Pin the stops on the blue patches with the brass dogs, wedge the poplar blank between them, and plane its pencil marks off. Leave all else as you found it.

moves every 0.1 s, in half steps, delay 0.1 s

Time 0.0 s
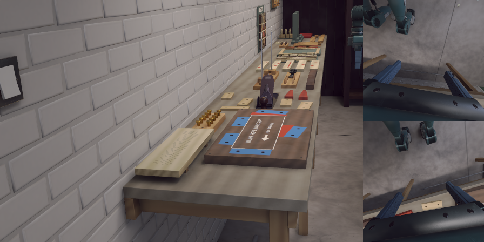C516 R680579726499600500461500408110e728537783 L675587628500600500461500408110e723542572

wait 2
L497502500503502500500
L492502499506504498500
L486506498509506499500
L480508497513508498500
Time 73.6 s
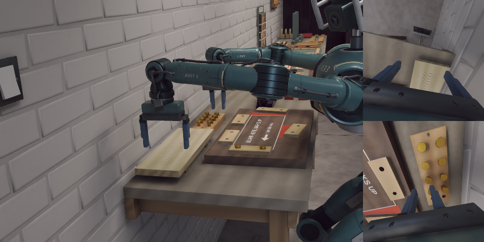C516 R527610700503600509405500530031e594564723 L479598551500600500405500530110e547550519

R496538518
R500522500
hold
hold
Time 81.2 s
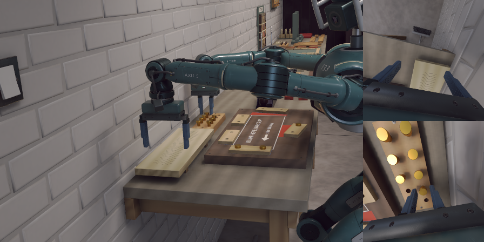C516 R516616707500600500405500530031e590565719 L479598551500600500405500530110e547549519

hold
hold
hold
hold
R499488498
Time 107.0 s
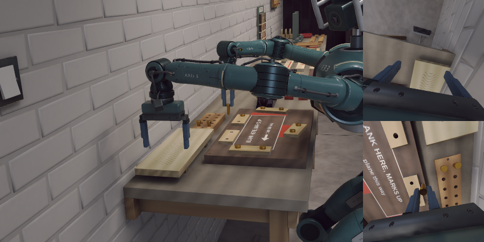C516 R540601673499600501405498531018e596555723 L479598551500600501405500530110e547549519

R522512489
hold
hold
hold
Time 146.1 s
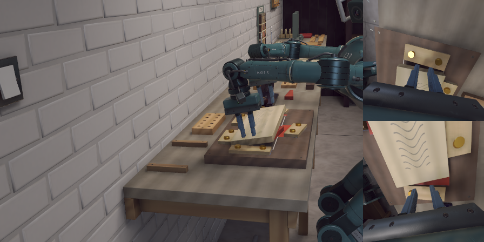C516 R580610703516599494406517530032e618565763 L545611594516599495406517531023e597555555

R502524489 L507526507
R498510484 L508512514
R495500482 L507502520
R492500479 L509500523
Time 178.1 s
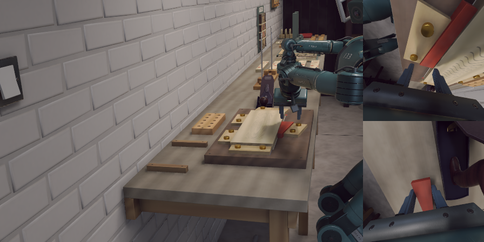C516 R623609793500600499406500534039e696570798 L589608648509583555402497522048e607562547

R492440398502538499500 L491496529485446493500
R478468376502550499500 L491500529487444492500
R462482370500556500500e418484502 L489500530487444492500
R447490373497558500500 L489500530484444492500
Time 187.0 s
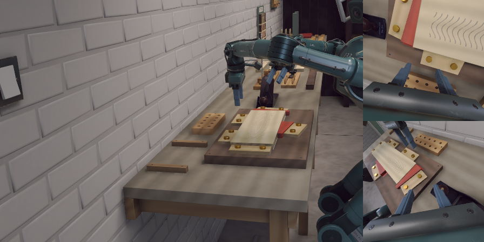C516 R591593734449570451441513580050e682572799 L547602691505599516471517406062e575544614

B499497500
B498493500
B497488500
B495483500
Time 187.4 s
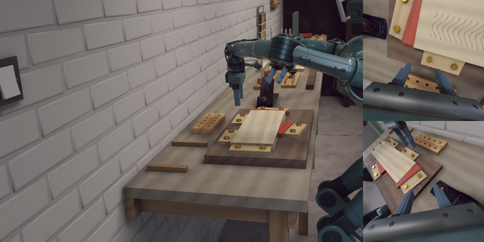C516 R592593736449570451441513580050e683572801 L548602692505598516471517406062e577544616

B494478500
B492473500
B491470500
B490467500
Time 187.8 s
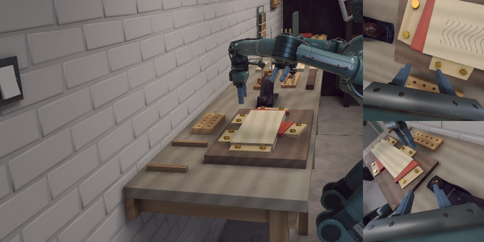C516 R598593744449570451441513580050e689572810 L554602701505598516471517406062e583544625

B490465499
B490463499
B490462500
R500500500500498500500 B489462500
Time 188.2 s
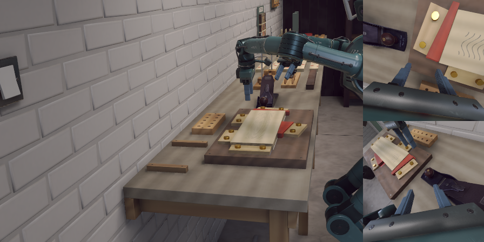C516 R606593757449570451442513580050e698572823 L563602714505599516471517406062e591544639

B489462500
B489464500
L500500500 B490466500
B491468500
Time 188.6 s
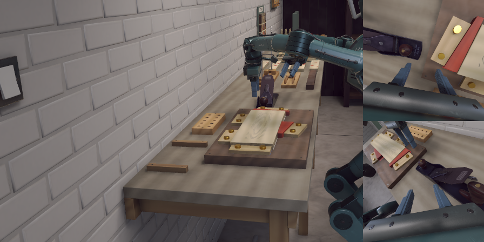C516 R616593771449570450441513580050e707572837 L572602727505599516471517406062e601544652

B492471500
B493475500
B494479499
B495484500
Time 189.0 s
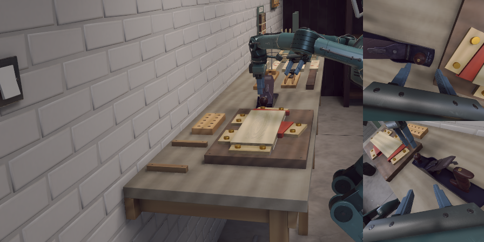C516 R622593781449570451441513580050e713572846 L579602738505599516471517406062e607544662

B497489500
B499494500
hold
hold
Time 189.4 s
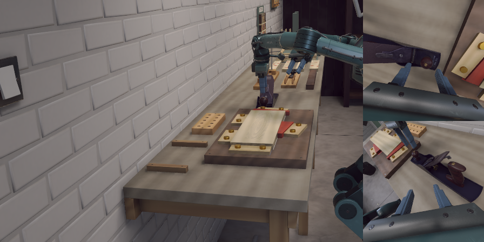C516 R625593785449570451441513580050e715572849 L581602741505599516471517406062e609544664

hold
hold
hold
R486510490491514501540 L499518498
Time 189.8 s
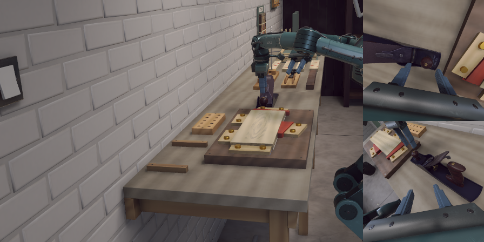C516 R624593785448570451442513580050e715572849 L581602741505599516471517406062e608544664

R469522480483530504540 L498538497
R454532474476542505540 L498552497500498500500
R448534471473548507540 L499552498
R449538470471552508540 L500548500
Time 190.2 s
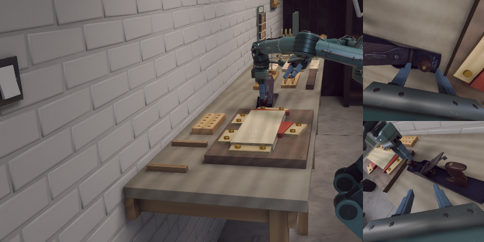C516 R616599780434561457464524590050e711575849 L580611741505599516471517406062e607548664

R451538469470552506540 L500542503
R456532472473546507540 L501538504e497512507
R462524481477538506540 L501532504
R477512489486524505535 L502520503
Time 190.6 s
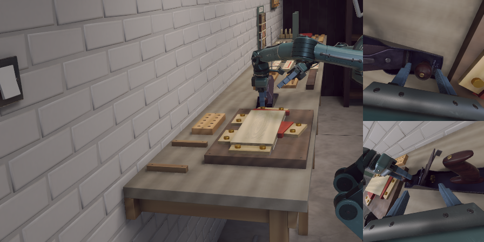C516 R606606774418550471494542591088e701584846 L581620742505599516471517406062e606552665

hold
L500500500
hold
hold
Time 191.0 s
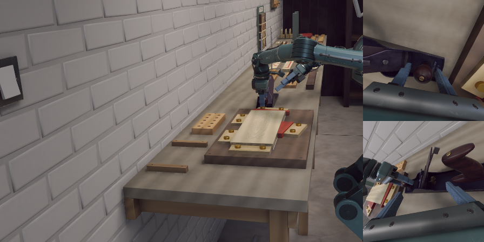C516 R605606774417549473495543590110e700586845 L580620742505599516471517406062e606552665

hold
L500500500500500500460
L500500500500500500460
L500500500500500500460
L500500500500500500460
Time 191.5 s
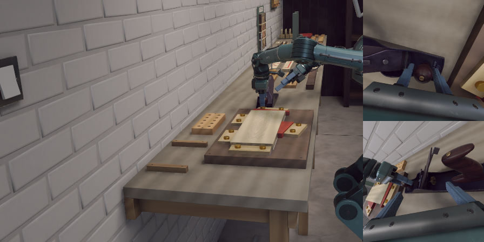C516 R605606774417549473495543590110e700586845 L581620742505598517471517406040e606552665

L500500500500500500460
hold
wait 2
R484504487 L500502500
R466506473 L500504500
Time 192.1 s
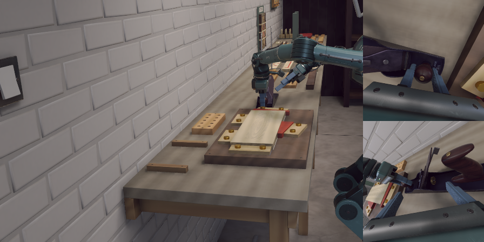C516 R604606773417549473495543590110e698587845 L581620742505598517471517406039e606552665

R459508466 L500506500
R461506466e445510478 L500508500
R468504469
R473502472
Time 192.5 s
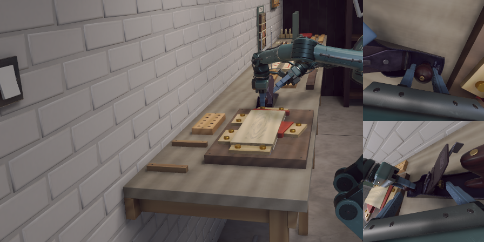C516 R596607765417549473495543590110e687590840 L581620742505598517471517406039e606552665

R480506482
R484508492
R487510495
R488508496
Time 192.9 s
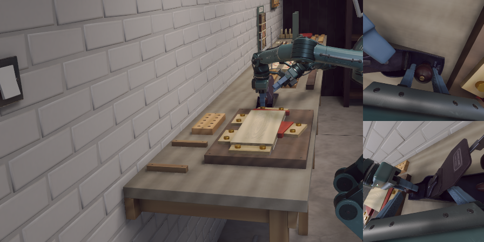C516 R593608764417549473496542590110e683591838 L581620742505598517471517406039e606552665

R490506497
hold
hold
hold
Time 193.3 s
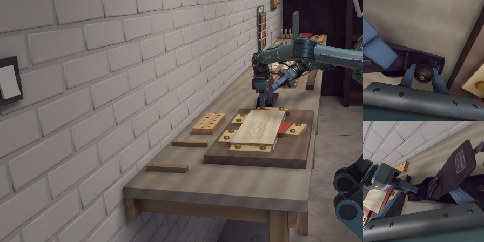C516 R592608764417549474496541591110e682591837 L581620742505598517471517406039e606552665

hold
R499512496
R498518494
R501522494
R504526495
R505530494
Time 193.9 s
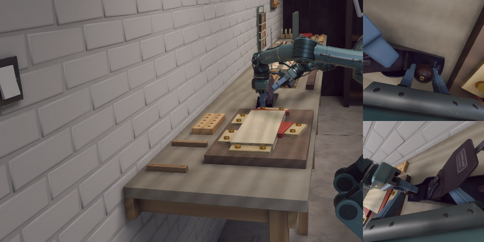C516 R592609763416548474495541591109e682592837 L581620742505598517471517406039e606552665

R505532494
R504534495
R499528496
R497524495
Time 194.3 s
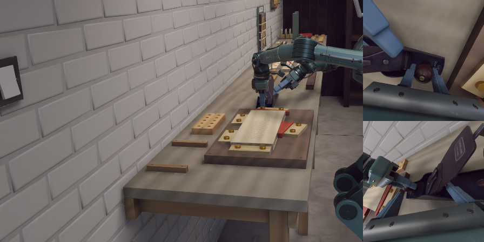C516 R595611763417549475496540592109e683594837 L581620742505598517471517406039e606552665

hold
hold
hold
hold
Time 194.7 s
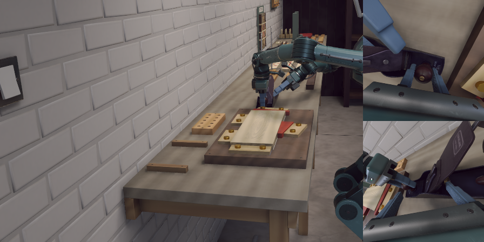C516 R595612762417549475497540591109e683595837 L581620742505598517471517406039e606552665

R494508499 L500506500
R500502503 L500504500
R506498505 L500502500
R514490512 L499500498
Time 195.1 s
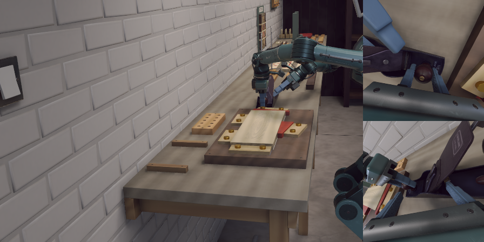C516 R596612763417550474496542591110e684594838 L581620742505598517471517406039e606552665

R525480529
R536472548e558460533
R540470557500500500500
R537474552
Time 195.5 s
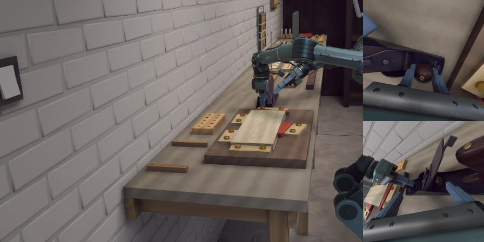C516 R603607771417549473496542590110e695588844 L581620742505598517471517406039e606552665

R523484533
hold
hold
hold
hold
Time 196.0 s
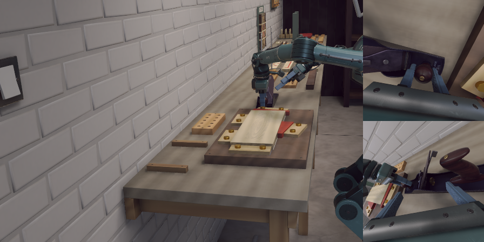C516 R606605775417550473496542590110e701585846 L581620742505598517471517406039e606552665

R484506484 L500502500
R468510469 L500504500
R462514461 L500506500
R466514463 L500508500
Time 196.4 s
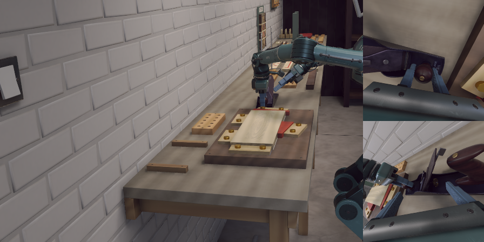C516 R600607770417550473496542590110e693588843 L581620742505598517471517406039e606552665

R473516462e453514479
R481518467e465514481
R485514479
R487512489
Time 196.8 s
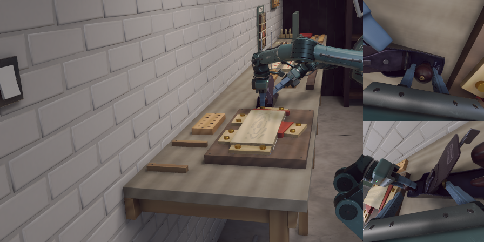C516 R596610763417549473496542590110e685592839 L581620742505598517471517406039e606552665

R487510495
R488508496
R490506497
hold
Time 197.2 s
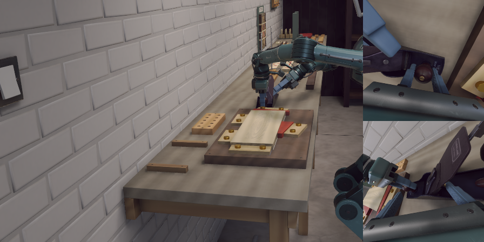C516 R594611763417550474497542591110e683593838 L581620742505598517471517406039e606552665

hold
R489500498
R486496498
hold
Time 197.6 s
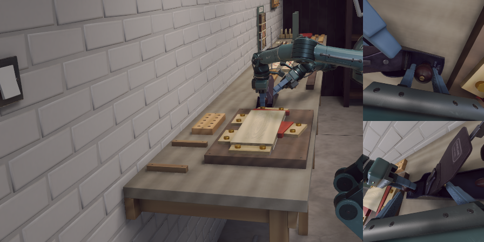C516 R594610763418551475498542591110e683592837 L581620742505598517471517406039e606552665

R489500498
hold
hold
hold
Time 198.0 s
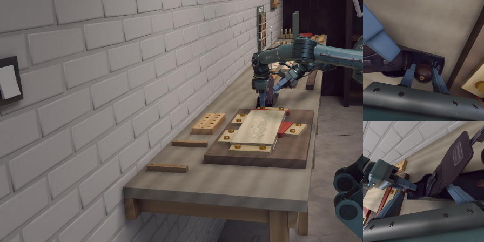C516 R594610763418551475498542591110e682592837 L581620742505598517471517406039e606552665

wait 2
R497500500 L500506500
R504498502 L500504500
R513492508 L500502500
R523488515 L499500498
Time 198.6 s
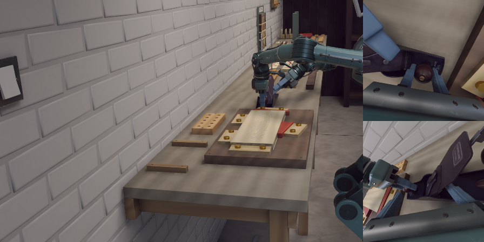C516 R594610764417550474497542591110e684592838 L581620742505598517471517406039e606552665

R535484532
R542484546
R543484550
R537488542
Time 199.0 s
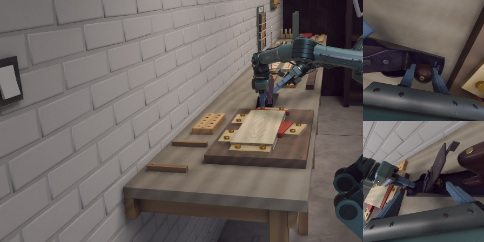C516 R602606771417550473496542590110e696588844 L581620742505598517471517406039e606552665

R523492525
hold
hold
hold
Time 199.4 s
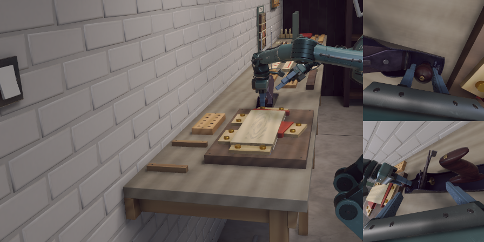C516 R606605775417550473496542590110e701586846 L581620742505598517471517406039e606552665

hold
R482506486e474502494 L500502500
R466510470 L500504500
R459512460 L500506500
R462514461 L500508500
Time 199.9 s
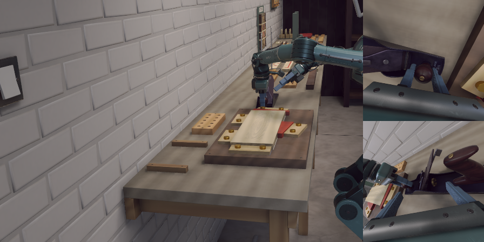C516 R601606772417549473496542591110e693588843 L581620742505598517471517406039e606552665

R471516462
R479514466
R484512477
R485510489
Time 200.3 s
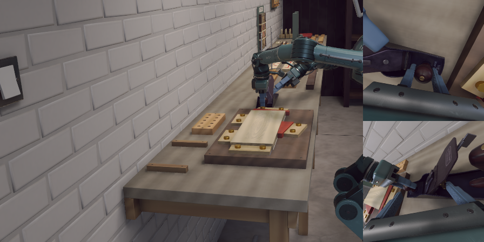C516 R596609764417550473496542590110e684592838 L581620742505598517471517406039e606552665

R485510496
R487508495
R489508495
hold
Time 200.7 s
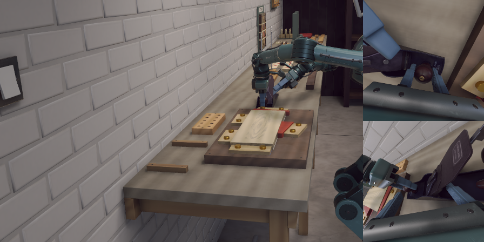C516 R594610763417550474497542591110e683593837 L581620742505598517471517406039e606552665

hold
R493508497
R495510496
hold
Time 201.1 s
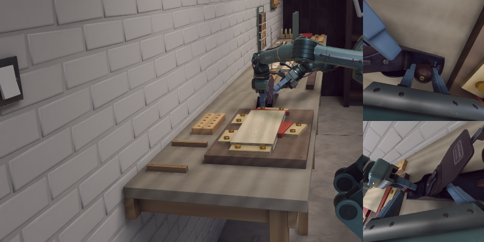C516 R594610763417550475497541591110e683593837 L581620742505598517471517406039e606552665

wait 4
R495510496
hold
R495512496
hold
hold
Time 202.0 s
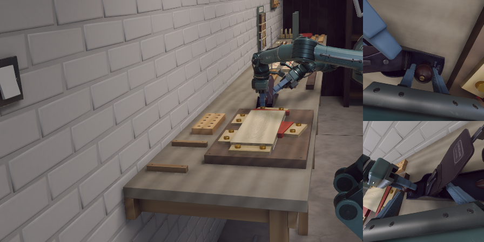C516 R594610763417550475497541591109e683594837 L581620742505598517471517406039e606552665

hold
hold
R498504497e503492505 L500506500
R501500502 L500504500
R508494504 L500502500
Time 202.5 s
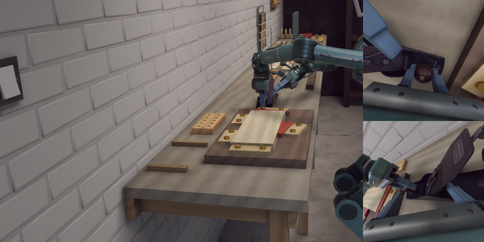C516 R594610763417550475497541591110e683592838 L581620742505598517471517406039e606552665

R518488512 L499500498
R531482530
R541482547
R544482552
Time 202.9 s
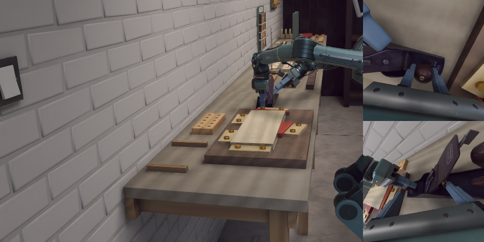C516 R599608768417550473496542591110e691589842 L581620742505598517471517406039e606552665

R538484547
R522490528
R507496510
hold
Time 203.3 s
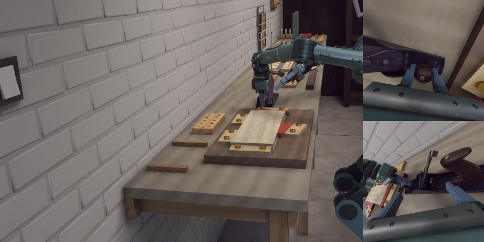C516 R606605775417549473496542590110e701586846 L581620742505598517471518406039e606552665

hold
hold
R519490509510480497460
R537478518523460494460
R547468525529450492460
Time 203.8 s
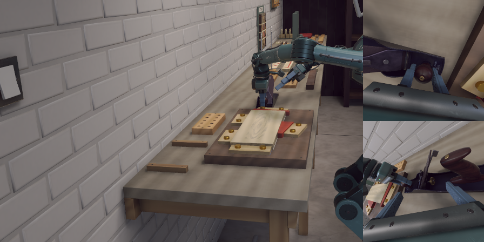C516 R609603777423554466484535592100e705580847 L581620742505598517471518406039e606552665

R549468524531446492460
R542470529533440491463
R533474533533436491500
R508478546536432492500
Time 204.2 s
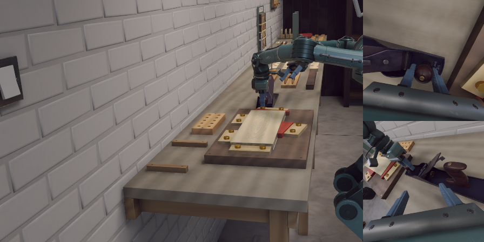C516 R617597782440566454454519587069e711573849 L581620742505598517471518406039e606552665

R480484558537430491500
R453492568537432491500
R433498575537434491500e383482473
R427502574533440491500e385474462 Le500502500
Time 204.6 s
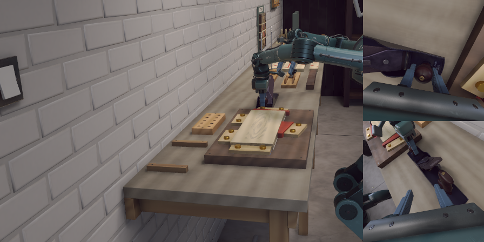C516 R612594795469581451418504557054e693571845 L581620742505598517471518406039e606552665

R434502566530448494500
R457504543521464495500
R481504518
hold
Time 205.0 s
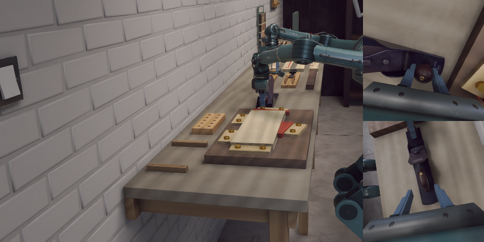C516 R601594806488590458404501528054e678567838 L581620742505598517471518406039e606553665

hold
hold
hold
hold
hold
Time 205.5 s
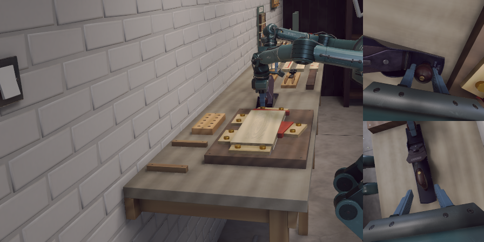C516 R601594806488590459404500529054e678567839 L581620742505598517471518406039e606553665

R499502498
hold
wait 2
R499528488501500502500
R497556475
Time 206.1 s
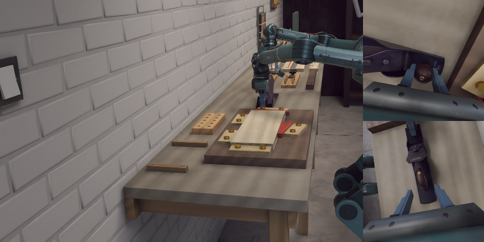C516 R601595806488590459404500529054e678568839 L581620742505598517471518406039e606553665

R496580466
R492586461
R491574467
R493552476
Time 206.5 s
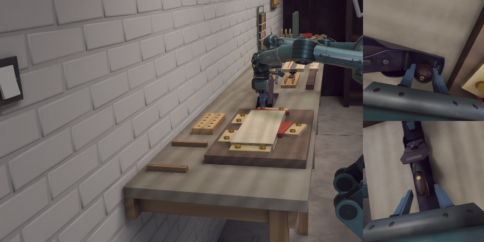C516 R599611799488591460404500529054e678575838 L581620742505598517471518406039e606553665

R496526488
R499508496500498500500
hold
hold
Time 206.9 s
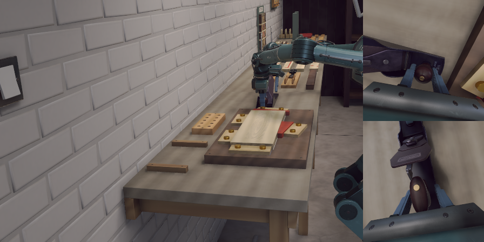C516 R599616797488591460404500528054e677576838 L581620742505598517471518406039e606553665

hold
hold
hold
R500498500
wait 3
R500500500500500500460 L500500500
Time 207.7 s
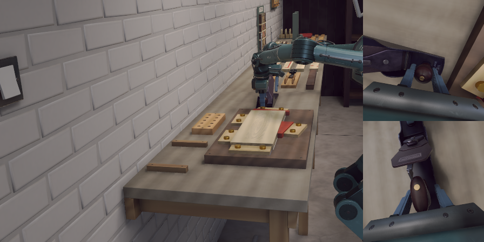C516 R599616797488591460404500528054e677576838 L581620742505598517471518406039e606553665

R500496500500500500460 L500498500
R500484500500500500460 L500486500
R500468500500500500460 L500468500
R502446499 L500438500e509466499
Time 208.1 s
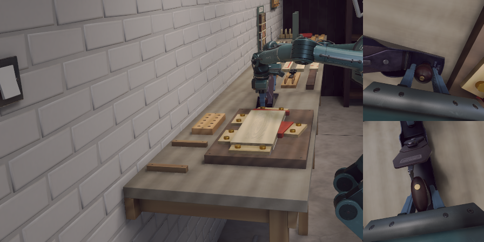C516 R599613797488591460404500528024e677575838 L581620742506599516471517406040e606552665

R506426498 L504410499e512454496
R527412493 L525408497e513454484
R553414492501500502500 L549412493503502500500e514456475
R566434490 L562432491503502500500e514460471
